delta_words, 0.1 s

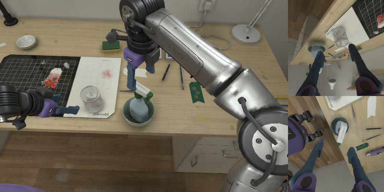R 1 425 350, 0 100 0, 64 0 77, 70. L -251 538 321, 31 82 48, -84 0 54, 70. Camera 740, 2 83 55, 100 -2 0

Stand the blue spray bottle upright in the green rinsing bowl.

done
